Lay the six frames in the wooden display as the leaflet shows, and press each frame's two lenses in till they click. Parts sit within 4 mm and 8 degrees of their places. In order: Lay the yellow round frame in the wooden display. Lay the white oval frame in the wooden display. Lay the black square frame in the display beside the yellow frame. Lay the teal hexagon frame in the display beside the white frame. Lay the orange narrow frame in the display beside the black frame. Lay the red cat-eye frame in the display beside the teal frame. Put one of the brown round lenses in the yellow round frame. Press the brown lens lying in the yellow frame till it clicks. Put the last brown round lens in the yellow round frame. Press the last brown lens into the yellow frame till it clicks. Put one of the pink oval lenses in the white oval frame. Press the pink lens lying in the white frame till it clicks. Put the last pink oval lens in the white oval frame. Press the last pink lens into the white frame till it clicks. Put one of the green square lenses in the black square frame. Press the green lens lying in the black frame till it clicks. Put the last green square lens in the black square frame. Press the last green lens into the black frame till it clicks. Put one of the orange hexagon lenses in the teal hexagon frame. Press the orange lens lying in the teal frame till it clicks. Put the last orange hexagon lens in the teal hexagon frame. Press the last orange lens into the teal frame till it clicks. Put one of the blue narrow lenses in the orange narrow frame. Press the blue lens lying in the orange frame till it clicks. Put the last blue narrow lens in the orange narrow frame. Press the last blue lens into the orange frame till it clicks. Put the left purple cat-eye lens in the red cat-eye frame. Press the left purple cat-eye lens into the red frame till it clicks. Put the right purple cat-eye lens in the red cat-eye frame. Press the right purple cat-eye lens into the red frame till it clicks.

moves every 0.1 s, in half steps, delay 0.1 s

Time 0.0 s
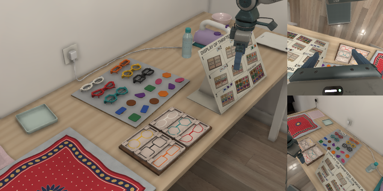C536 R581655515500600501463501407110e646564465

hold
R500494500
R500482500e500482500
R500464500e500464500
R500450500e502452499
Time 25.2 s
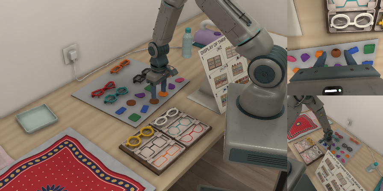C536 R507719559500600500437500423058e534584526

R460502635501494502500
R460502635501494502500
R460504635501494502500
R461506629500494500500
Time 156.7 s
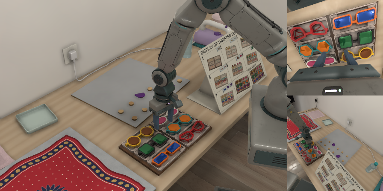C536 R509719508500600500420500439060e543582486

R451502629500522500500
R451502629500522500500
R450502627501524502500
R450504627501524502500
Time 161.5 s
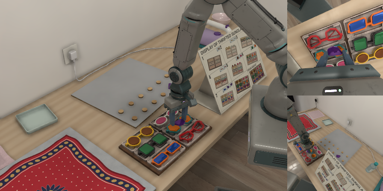C536 R530719501500600500417500444047e549576489

R520516469
R508518487
R502514496
R500508500
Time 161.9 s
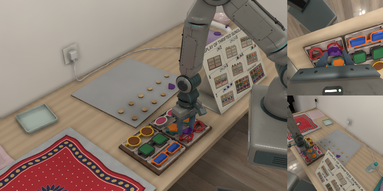C536 R533723495500600500419500442047e547578489

R500504500
hold
hold
hold
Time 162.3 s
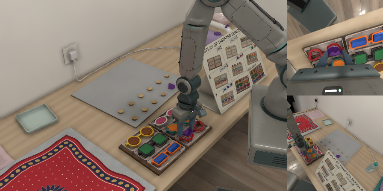C536 R533724495500600500419500442047e546578489

R500506500
R500512500
R501516502
R501514502
R500508500
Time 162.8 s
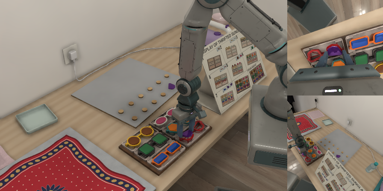C536 R533726495500600500419500442047e545581491

R500504500500500500510
R500500500500500500509
hold
hold
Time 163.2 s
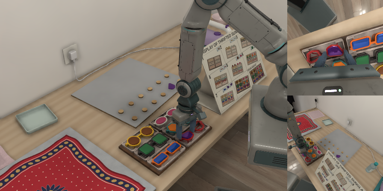C536 R533727495500600500419500442056e544581491

R500500500
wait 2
R500494500
R500488500
R503486498
R507488495500500500460
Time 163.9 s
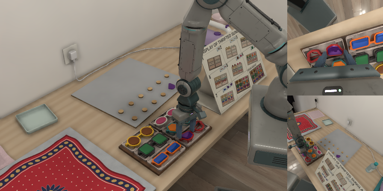C536 R533725495500600500419500442056e546579490

R507494493500500500460
R505500494500500500460
R505506497500500500490
R502508499
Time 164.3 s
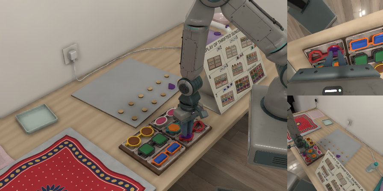C536 R535724494500600500419500442013e546579490

R500514500
R500518500
R500524500
R500526500
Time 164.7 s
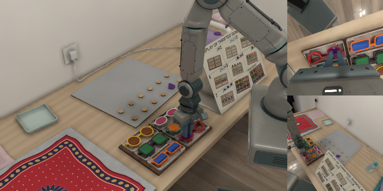C536 R535727494500600500419500442013e544581491

R500526500
hold
hold
R501510502
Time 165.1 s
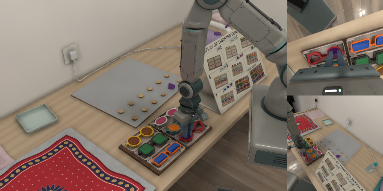C536 R535727494500600500419500442013e544581491

R499492503
R499468513500496500500
R495448528500490500500
R481456557500478500500
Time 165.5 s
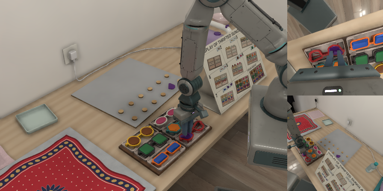C536 R534721496500600500421500439013e549576490

R463478584500468500540
R443494603500462500540
R429498608500460500540
R420498609500462500540
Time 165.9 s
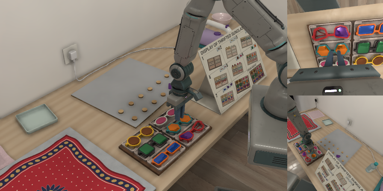C536 R524718516500600500438500421013e550577499

R416498607500464500540e483536553
R417498609500466500524e483542553
R424500611500468500500e485546559
R438500618499468503500e493546568
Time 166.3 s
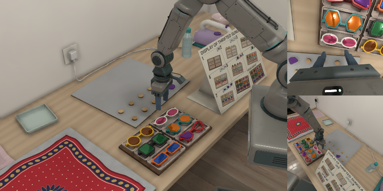C536 R508718538501600500460500409061e547585511

R457502624499470503500e501546575
R490504629501472502500
R518506628501474502500
R549510620501478502500
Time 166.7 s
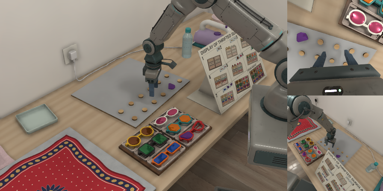C536 R505718564500600500479500402061e549594527

R570516607500484500500
R574524585500488500500
R567528565500492500500
R548526542
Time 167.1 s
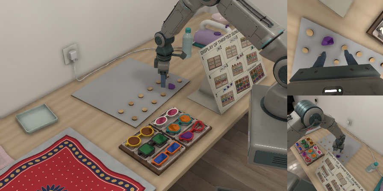C536 R520723583500600500489500401061e558598540

R530522523501498502500
R513514508501498502500
R505508504
hold
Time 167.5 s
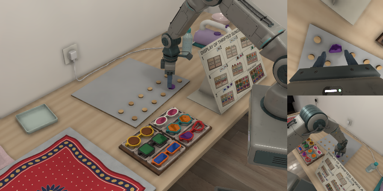C536 R524726586500600500490500400061e560599543

hold
hold
R502502499
R503508498500498500500
R503512498
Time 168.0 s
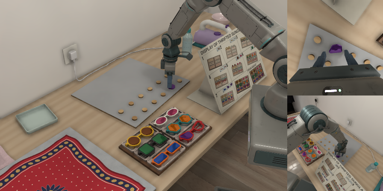C536 R524727586500600500491500400061e560600543

R503516498
R502516499
R500514500
hold
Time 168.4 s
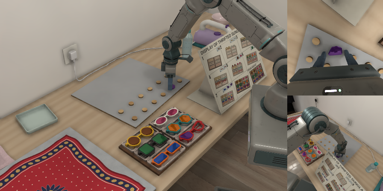C536 R524730586500600500491500400061e559602544

R500502500
hold
R500502500500498500460
R500500500500498500460
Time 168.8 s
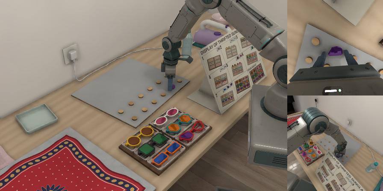C536 R524730586500600500491500400048e559602544

R500500500500500500460
R500500500500500500490
R500500500500500500490
R500500500500500500490
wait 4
R499484498
R493466493
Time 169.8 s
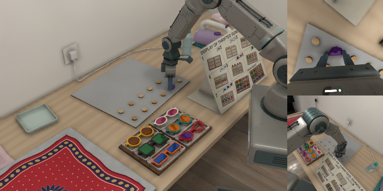C536 R524730586500600500492500400047e559602544

R474448479500502500500
R454446459
R431460436500504500500
R419482415499506498500
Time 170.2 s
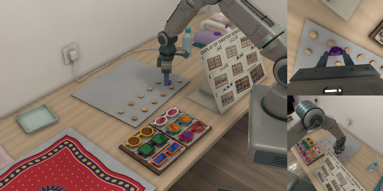C536 R516720578500600500490500401047e556595537

R422496398499508498500
R437498385500510500500
R477496379500512500500
R518496378500516500500
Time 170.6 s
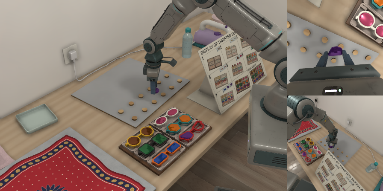C536 R503719556500600500483500401047e547592522

R560498390500518500500
R589498404500518500500
R608498420500518500500
R614498426499518498500
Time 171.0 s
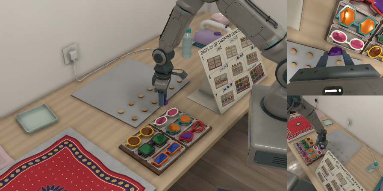C536 R519719535499600500471500404047e551581512

R614498426499520498500
R610500424499520498500
R594504425500520500500
R574508427500520500500
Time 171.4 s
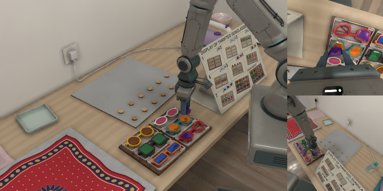C536 R540719519499600500457500410047e556574509

R547512441499516498500
R525514456499512498500
R510516476
R503516491
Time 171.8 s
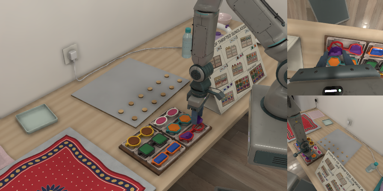C536 R547722510500600500449500414047e554575507

R499512498
R498508501
hold
hold
